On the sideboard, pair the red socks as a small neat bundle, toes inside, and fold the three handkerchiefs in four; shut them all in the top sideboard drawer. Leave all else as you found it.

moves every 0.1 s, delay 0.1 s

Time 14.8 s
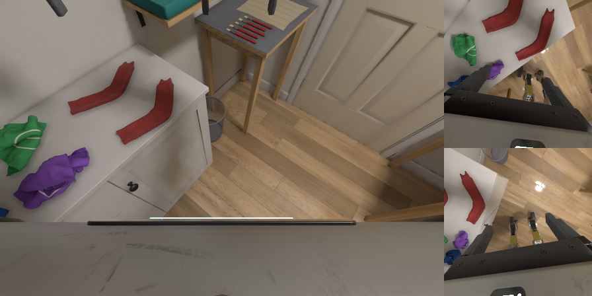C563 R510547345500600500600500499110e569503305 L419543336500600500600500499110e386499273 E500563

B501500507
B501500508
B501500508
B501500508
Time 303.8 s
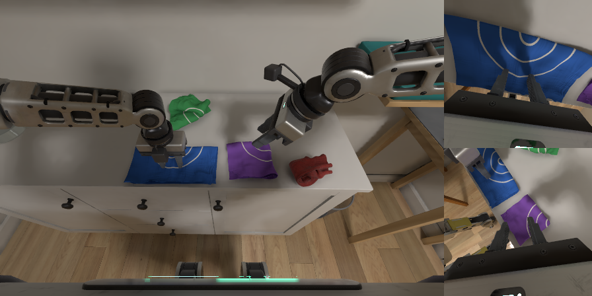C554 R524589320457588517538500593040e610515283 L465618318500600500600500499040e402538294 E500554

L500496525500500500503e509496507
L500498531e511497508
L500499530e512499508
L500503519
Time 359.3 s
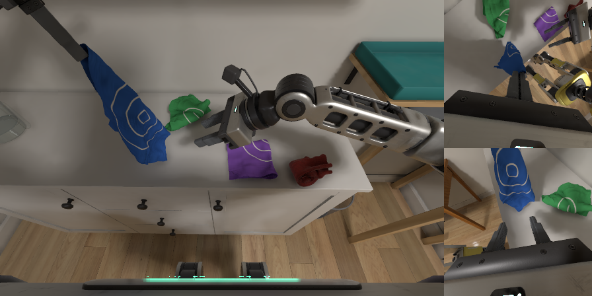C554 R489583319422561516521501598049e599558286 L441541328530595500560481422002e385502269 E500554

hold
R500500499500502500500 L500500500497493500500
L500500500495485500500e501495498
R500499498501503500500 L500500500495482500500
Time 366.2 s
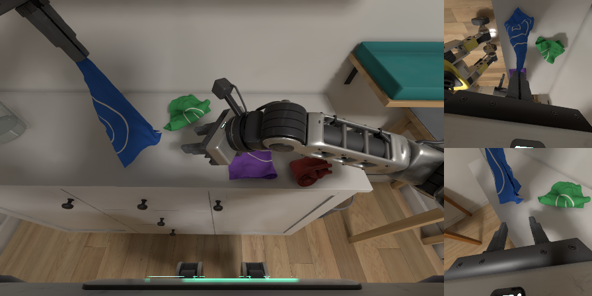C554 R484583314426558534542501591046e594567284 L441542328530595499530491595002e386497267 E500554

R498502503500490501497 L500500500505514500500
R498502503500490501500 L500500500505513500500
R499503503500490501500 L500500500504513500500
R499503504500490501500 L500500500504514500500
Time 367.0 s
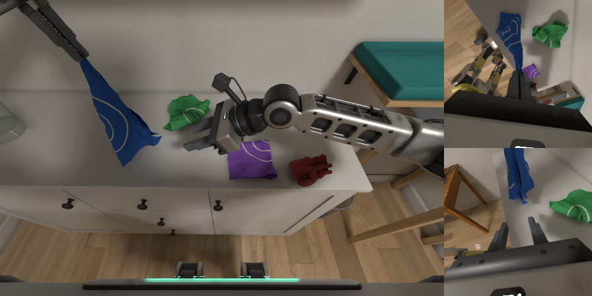C554 R482585317417555511514501599043e596559288 L442542328530595499565480574002e386499268 E500554

R498502503500490500500 L500500500505513500500
R498502503500490501500 L500500500504513500500
R498503503500490501497 L500500500504514500500e501499500
R498504503500490501497 L500500500504514500500
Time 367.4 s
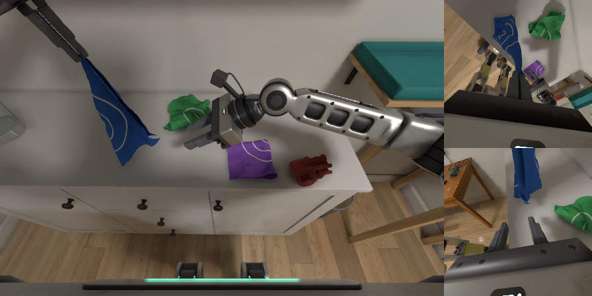C554 R481586319416554499499501600043e593559289 L441542328530595499578476558002e385500269 E500554

R498502503500490501500 L500499500505513500500
R498502503500491501500 L500500500505513500500
R498502503501491500500 L500500500504513500500
R499502502500494500500 L500500500502508500500
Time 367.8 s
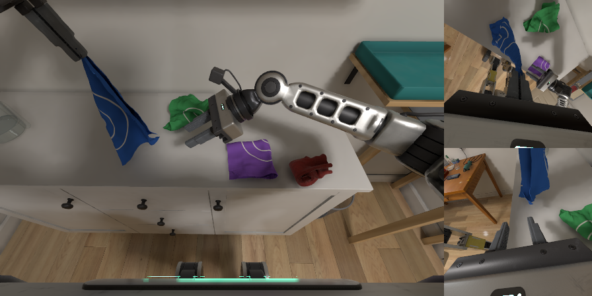C554 R480587320416553486484501599040e589561291 L441541328530595500588472539002e385500268 E500554

R500501501500498500500
hold
hold
hold
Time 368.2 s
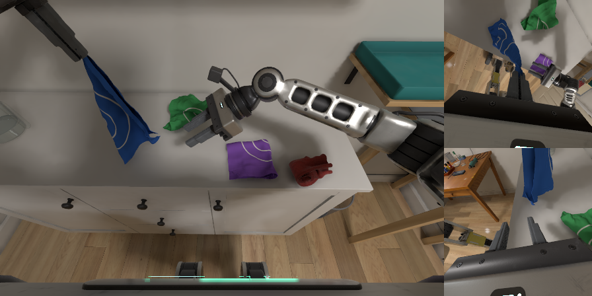C554 R480587320417553482479501598040e587561292 L441541328530595500590472532002e385501269 E500554

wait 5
L500500500500501500500
hold
hold
hold
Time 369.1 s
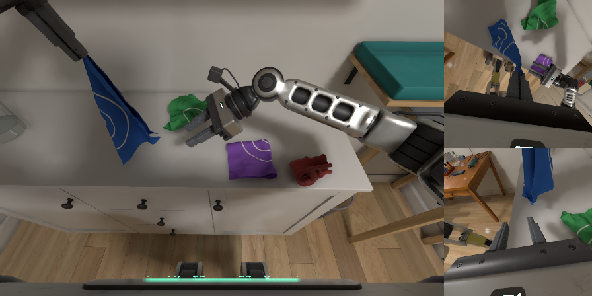C554 R480587320417553482479500598040e587561292 L441541328530595499591472532002e385501269 E500554

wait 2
R492501504499502504495
R483502508499504508489
R479502510499505510500
R480502510499505510494
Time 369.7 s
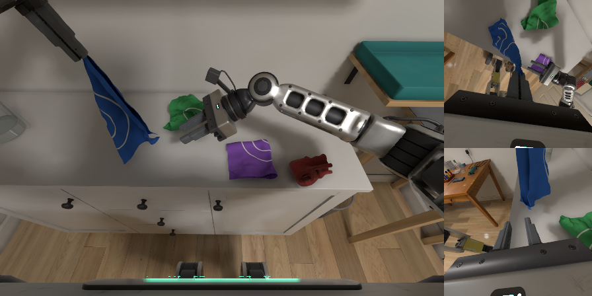C554 R476588323413546485483500598029e584564291 L441541328530595499591472532002e385501269 E500554

R480503510498505510500e485513497
R480502510498505510494
R480502510499505510500
R481502509499505509500
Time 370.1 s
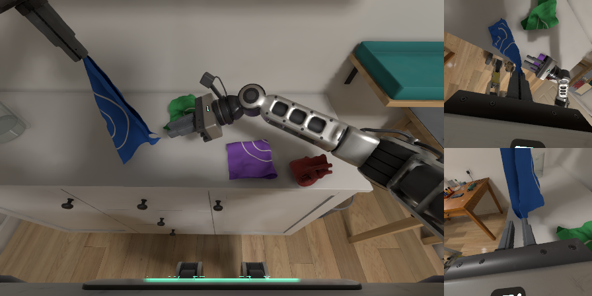C554 R467589327406532490490500599017e578570290 L441541328530595499591472532002e385501269 E500554

R488502505499503505500
hold
hold
hold
R496501500500505499500
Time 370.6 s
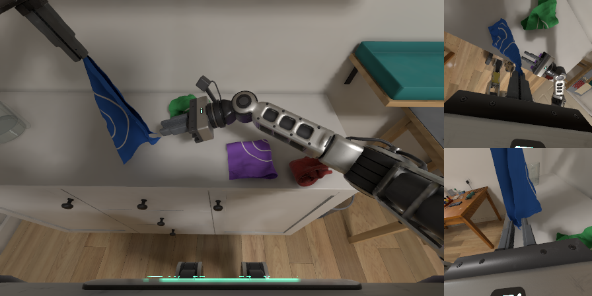C554 R463589329404526493493501600017e573574288 L441541328530595499591472532002e385501269 E500554

R493502500500510498500
R492502499500513498500
R492502500500513498500
R492502500500512497500
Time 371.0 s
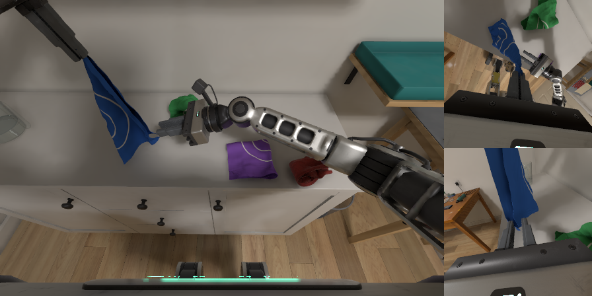C554 R460590329404528505505501600017e575573288 L441541328530595499591472532002e385501269 E500554

R492502499500511498500
R491502499500507499500e497489509
R490503501e492495506
R489503503e489499503
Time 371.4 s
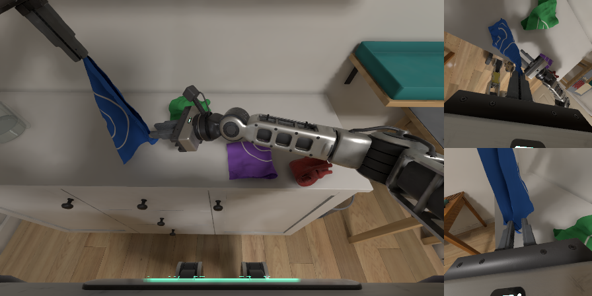C554 R457591329407531519520500598017e575568292 L441541328530595499591472532002e385501269 E500554

R490504502e489502501
R493503501e493501501
Re497500501
hold
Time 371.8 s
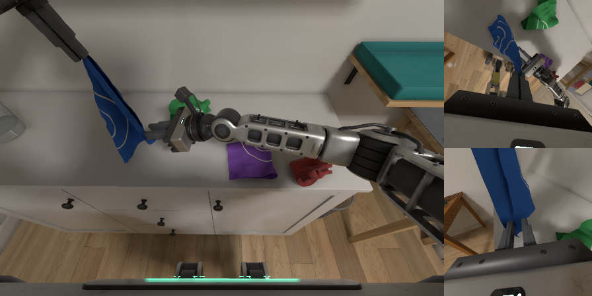C554 R453592329407531519520500598017e571568293 L441542328530595499591472532002e385501269 E500554

hold
hold
R500500500500500500483
hold
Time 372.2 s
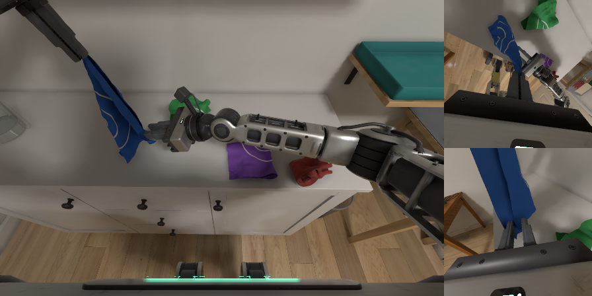C554 R453592329407531519520500598017e571568293 L441542328530595499591472532002e385501269 E500554

hold
hold
hold
hold
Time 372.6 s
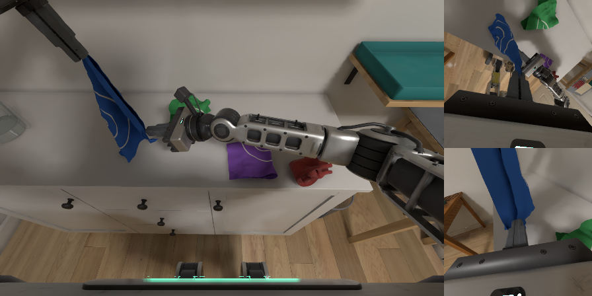C554 R453592330407531519520500598000e571568293 L441542328530595499591472532002e385501269 E500554

hold
hold
hold
R505499499500496500510
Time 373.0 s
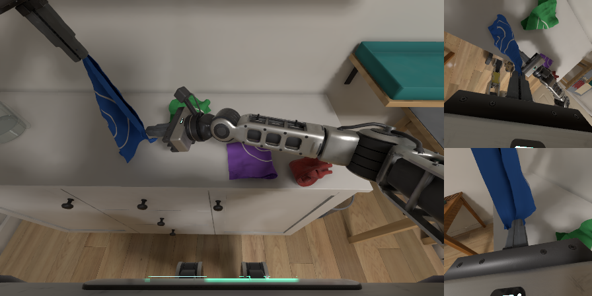C554 R453592329407531519520500598000e571568293 L441542328530595499591472532002e385501269 E500554

R509498498500493501513
R511496500500492501500e507501497
R511496498500491501507e505507494
R511496498500490501500
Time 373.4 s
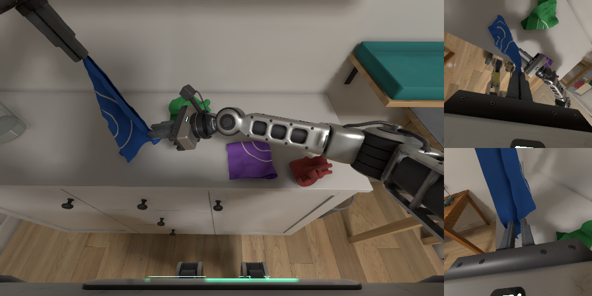C554 R456592329405530512512501599013e573567293 L441542328530595499591472532002e385501269 E500554

R510498497500490501500
R507500499500490501500
R504504501500489502505
R502506502500489502500
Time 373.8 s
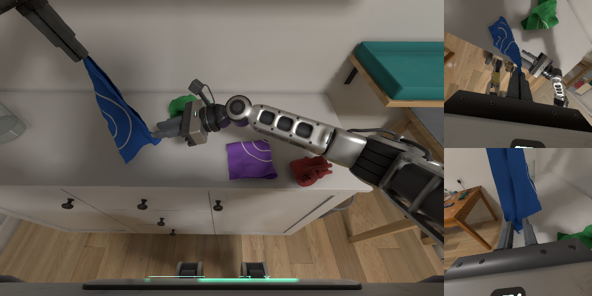C554 R460591328404529498498501600020e573571291 L441542328530595499591472532002e385501269 E500554

R502506502500489502500
R502506502499489502500
R502507502499489502505
R502506502500489501500
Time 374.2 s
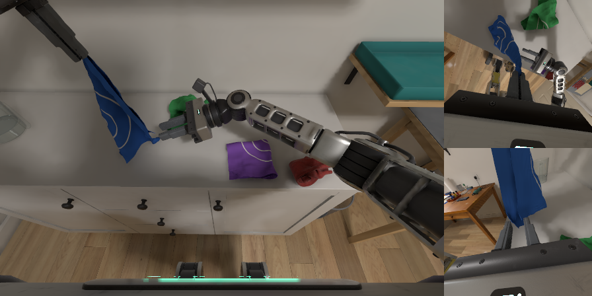C554 R461593329405526481481501598025e566573291 L441542328530595499591472532002e385501269 E500554

R502506502500489501500
R502506503500489502500
R502506502500489502500
R501503501500493501500
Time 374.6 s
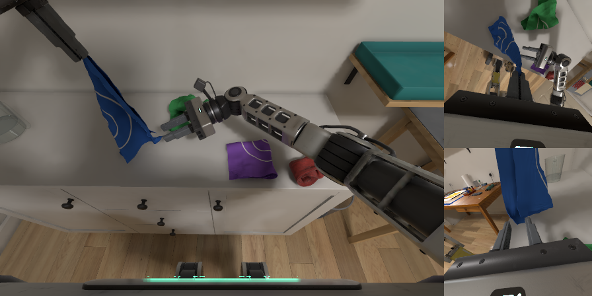C554 R462596330409523466465500594030e557571293 L441542328530595499591472532002e385501269 E500554

R500501500500498500503
hold
hold
hold
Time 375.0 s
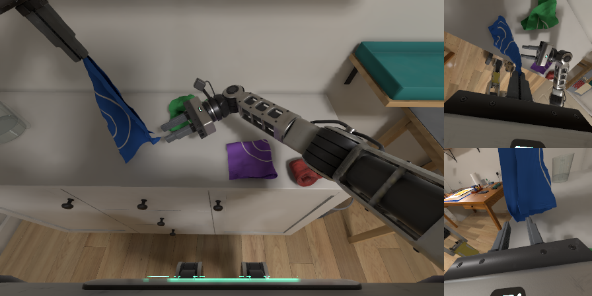C554 R462597330411522460459500591033e552569295 L441542328530595499591472532002e385501269 E500554

hold
hold
hold
hold
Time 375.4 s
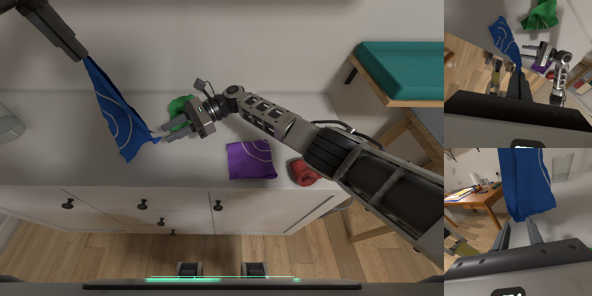C554 R462597330411522461460500591033e552569294 L441542328530595499591472532002e385501269 E500554

hold
hold
hold
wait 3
R498501496
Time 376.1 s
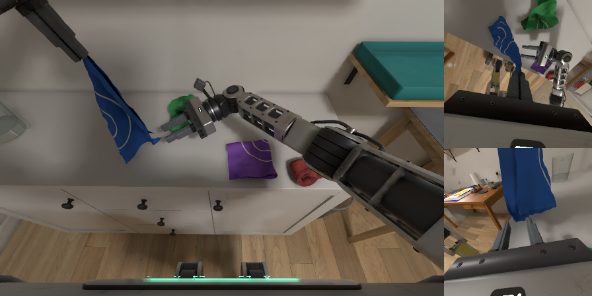C554 R462597330411522461460500591033e552569294 L441542328530595499591472532002e385501269 E500554

R495502491500500500497
R492503490
R490503493
R489502495
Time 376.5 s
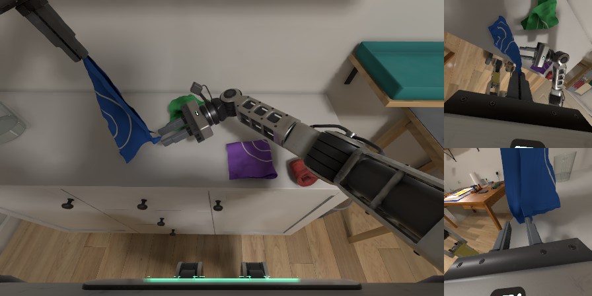C554 R460598327411522461460500592030e553570293 L441542328530595499591472532002e385501269 E500554

R490502496
R494502498
hold
hold
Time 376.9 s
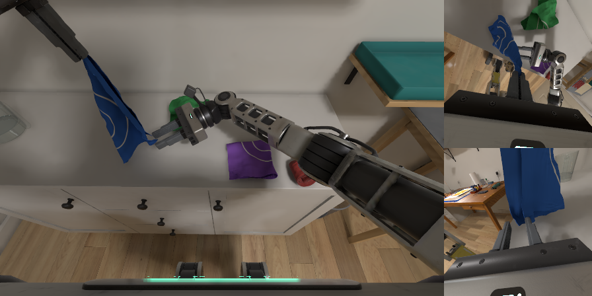C554 R456598326411522461460500591030e550571293 L441542328530595499591472532002e385501269 E500554

hold
hold
R500500500500500500470
hold
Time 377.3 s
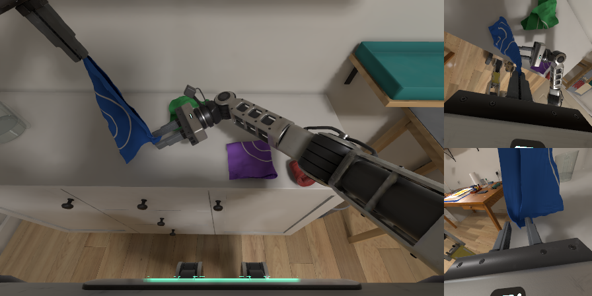C554 R456598326411522461460500591029e550571293 L441542328530595499591472532002e385501269 E500554

hold
hold
hold
hold
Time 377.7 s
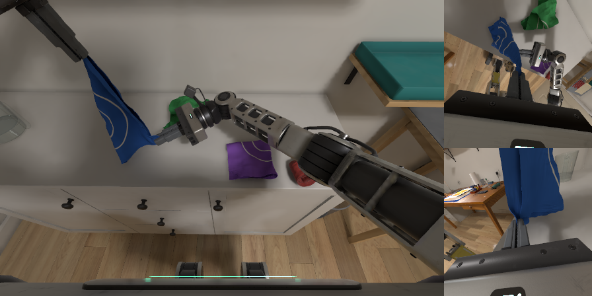C554 R456598326411522461460500591002e550571293 L441542328530595499591472532002e385501269 E500554

hold
hold
hold
hold
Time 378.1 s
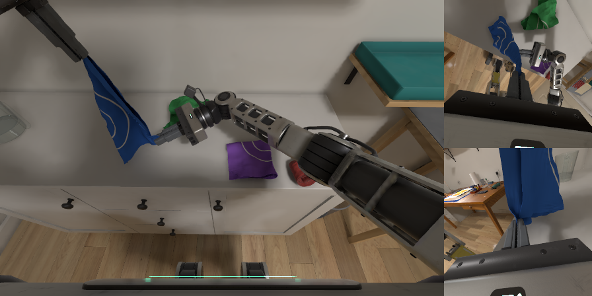C554 R456598326411522461460500591002e550571293 L441542328530595499591472532002e385501269 E500554

hold
hold
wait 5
R508494498501502497500e521498503 L499501499498494498500
R515488497502505494500 L498502497495487496500
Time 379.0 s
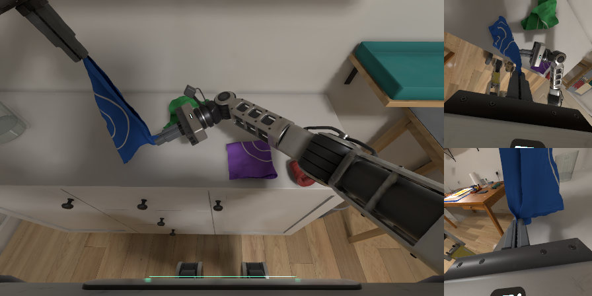C554 R456598326411523461460500592002e550571293 L441542328530595499590471532002e385501269 E500554

R519485496502506492500 L498502496493485495500
R518484495502506492500 L497502496493485496500
R517485495502506493500 L496502497494485496500
R517485495503505493500 L497502497494485495500
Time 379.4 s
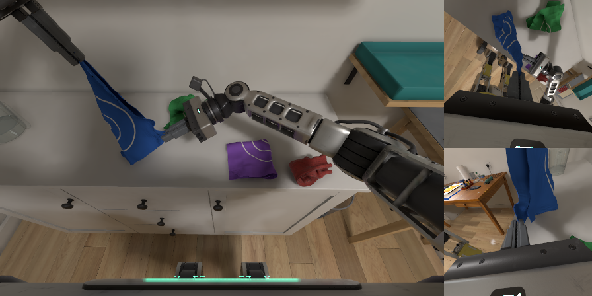C554 R464592324411534470469502595002e566569294 L440543326537593498579470554002e383503267 E500554

R518485495503505492500 L497502497494485495500
R518485495502506492500 L497503497493484496500e495503492
R517485495502506493500 L498503496493484496500
R517484496502506493500 L498502496494485495500
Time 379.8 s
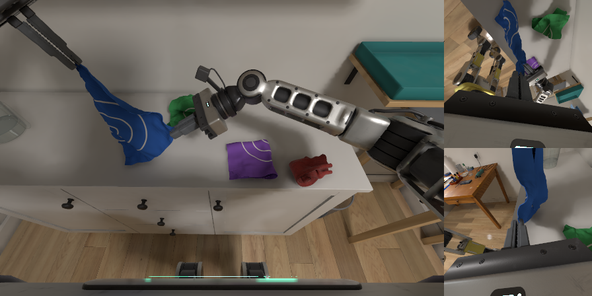C554 R472586321413545479477501597002e579562294 L439544325543590498562472573002e381505264 E500554

R515482494502505492500 L497503494493487494500
R513479493501505492500e517471505 L498504492492489494500
R513479492500505491500 L499505490492489493500
R513478492500505491500 L499505490492489493500
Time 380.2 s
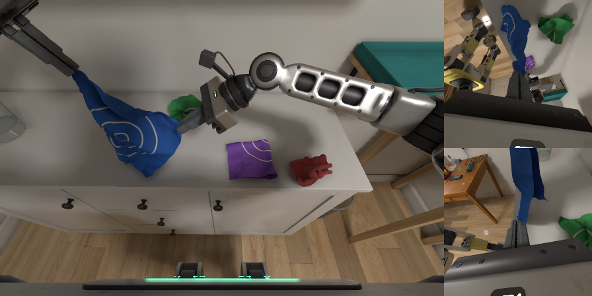C554 R478577319418555487485501599002e588552295 L438545322551586497545476586002e378508260 E500554

R512478492501505491500 L498505490491489493500
R512478492501505491500 L498505491491489493500
R512478493500505492500 L499505490492489493500
R512477492500505492500 L499505490492489494500
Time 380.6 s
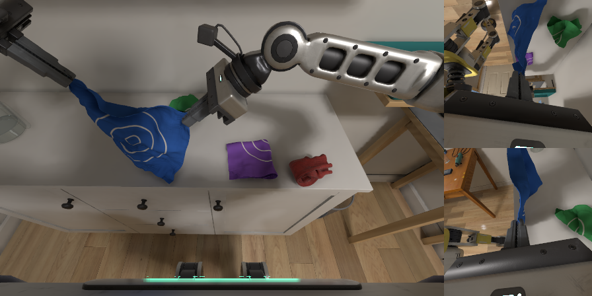C554 R483568315425566494493501600002e593540297 L437547318560580496527484595002e375513255 E500554

R512477492501505492500 L499504491492489493500
R512478492501505491500 L499504491492489493500
R512478492500505491500 L498505490491489493500
R511479491500504492500 L498505489492490494500
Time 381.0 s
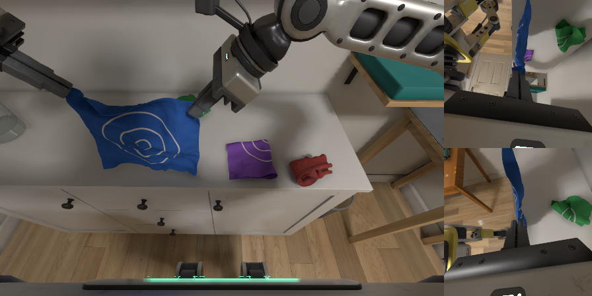C554 R489558312434575500501501600002e595530297 L437549314568573498510494599002e373518249 E500554

R508487484500502495500e504480497 L499506483495494496500
R505496476e505489496 L500506476
R503500473 L500505473
R502500473500500500500 L500505473
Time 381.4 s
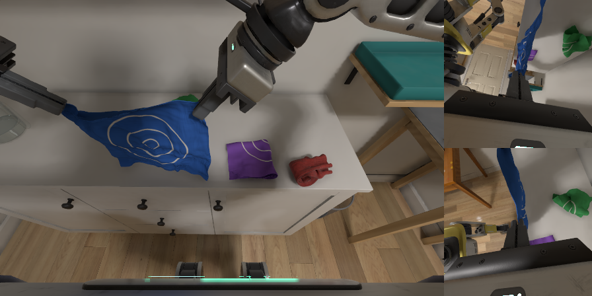C554 R492554304439579502503501600002e596522296 L436552305572569499502500600002e371525241 E500554

R502500473 L499506473
R502500475 L499506475
R502500485 L500504484
R501500495 L500501495
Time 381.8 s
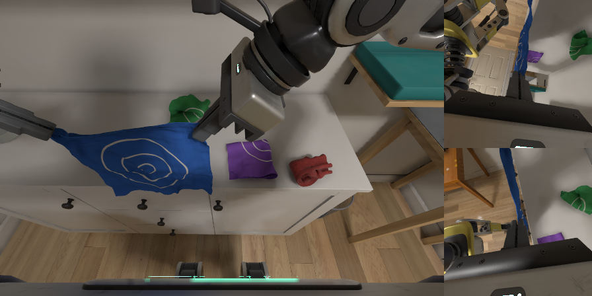C554 R492554293439579502503500600002e598521295 L436554295572569499502499600002e371533231 E500554

hold
hold
hold
hold
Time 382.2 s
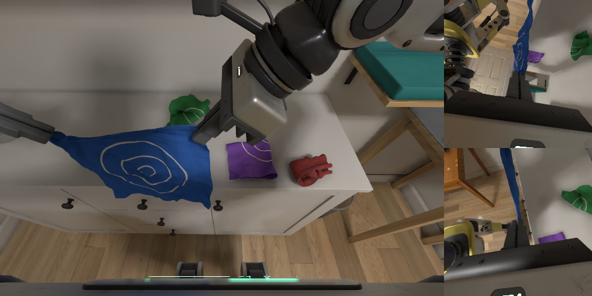C554 R493554293439579502503501600002e598521294 L436554294572569498503500600002e371534230 E500554

hold
hold
hold
hold
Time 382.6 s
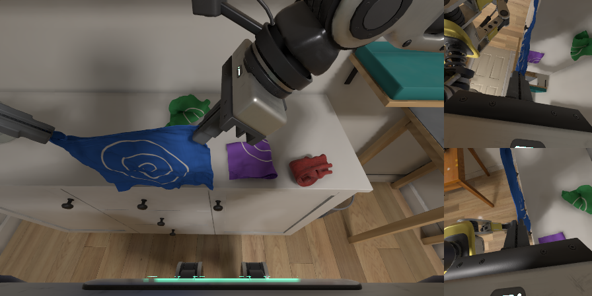C554 R493554293439579502503501600002e598521294 L436554294572569498503500600002e371534230 E500554

hold
hold
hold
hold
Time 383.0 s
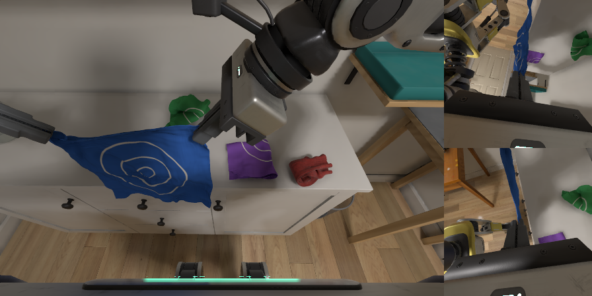C554 R493554293439579502503501600002e598521294 L436554294572569498503500600002e371534230 E500554

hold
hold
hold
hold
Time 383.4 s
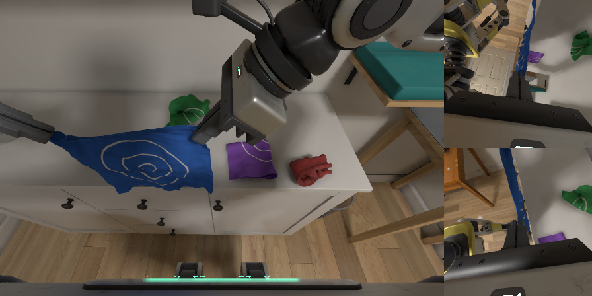C554 R493554293439579502503501600002e598521294 L436554294572569498503500600002e371534230 E500554

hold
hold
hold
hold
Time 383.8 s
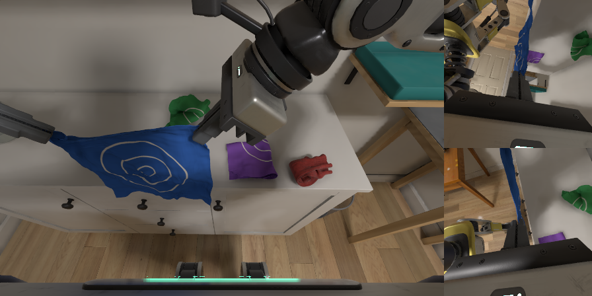C554 R493554293439579502503501600002e598521294 L436554294572569498503500600002e371534230 E500554

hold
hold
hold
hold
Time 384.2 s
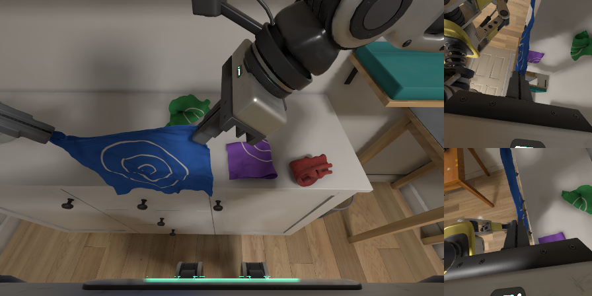C554 R493554293439579502503501600002e598521294 L436554294572569498503500600002e371534230 E500554

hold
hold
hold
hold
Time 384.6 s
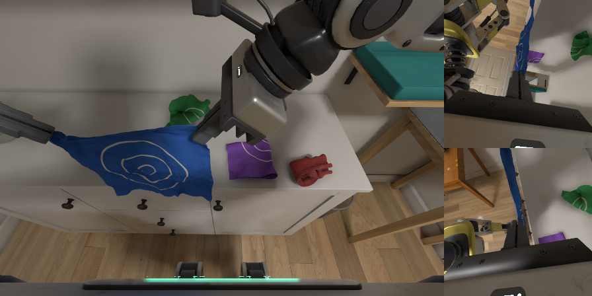C554 R493554293439579502503501600002e598521294 L436554294572569498503500600002e371534230 E500554

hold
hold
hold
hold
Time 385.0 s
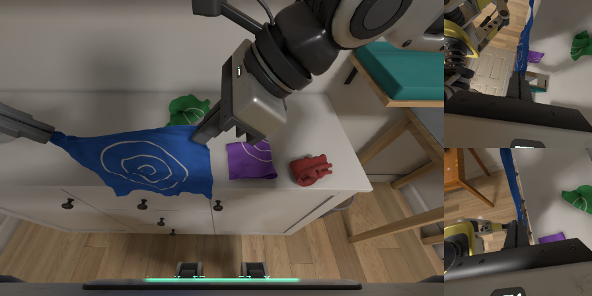C554 R493554293439579502503501600002e598521294 L436554294572569498503500600002e371534230 E500554

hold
R500511498 L500511498
R500522496 L500523496
R500527496 L500528496
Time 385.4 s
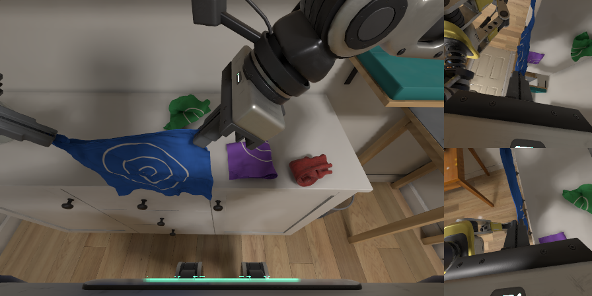C554 R492557292439579501503501600002e598522294 L436557294572569498503500600002e371535229 E500554

R500527496 L500527497
R500527496e501512500 L500527497e501507491
R500527497e501512499 L499527497e502506496
R500527501499500500500e501514499 L499526501499500500500e500498502
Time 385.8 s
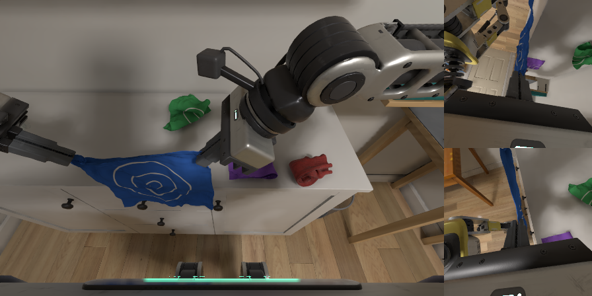C554 R492568290438579502503501600002e598527294 L436569292572569498503500600002e372537226 E500554

R500526506497501500500 L500526506497499500500e498488511
R501526509496501500500 L500527509496499501500e497485516
R501525510497500500500 L500526510497500501500e497486520
R501523514497500500500 L500522514497500500500e498486525
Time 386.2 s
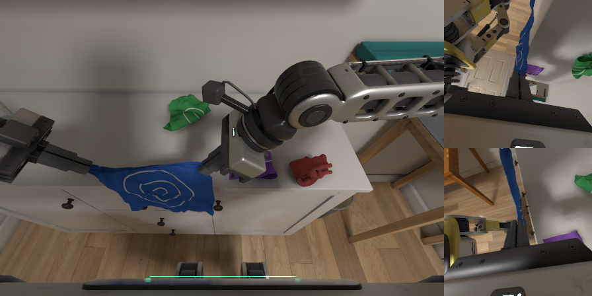C554 R492580293438579498504505600002e598534294 L436581295572569495502504600002e371534229 E500554

R500519518496500500500 L500518518496500500500
R500517520496500500500 L500517521496500501500
R501517520496500500500 L500517521496500501500
R501517520496500500500 L500517520496499500500e504497532
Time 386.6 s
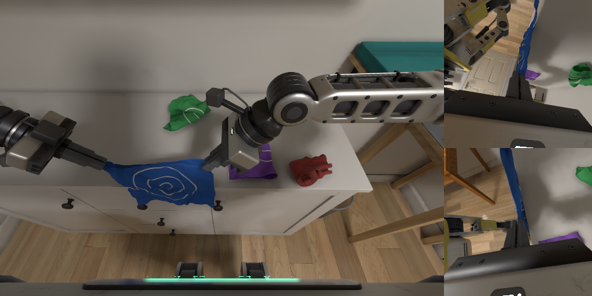C554 R493588300438579494503510599002e598539294 L436589302572569491503510599002e371528242 E500554

R501517521496501500500e498506501 L500517520496499500500e506502529
R500517521496501500500e495509501 L500517520496500500500e506505529
R500516521496500500500e492510502 L501516521496500500500
R501511523 L501511524
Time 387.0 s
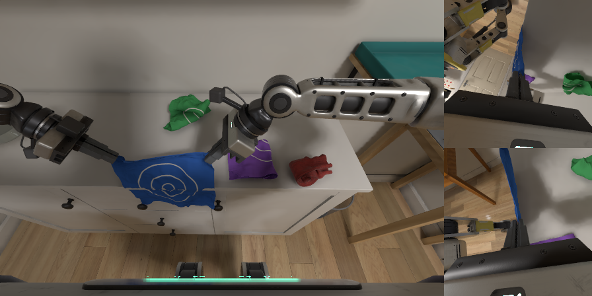C554 R493596309438578489504516599002e596543294 L437596311572568487503516599002e374528255 E500554

R501504527 L500504527
R501501529 L500501529
R501501529 L500501529
R501501529 L500501529
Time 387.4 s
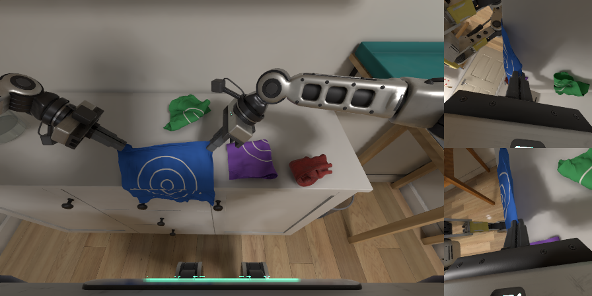C554 R494598321438578488503518598002e592545296 L437598323572568486503517598002e378529267 E500554

R501502529 L500501529
R500501529 L501501529
R500501529e485499507 L501501529e516511521
R501501530e484499507 L500501529e517514520
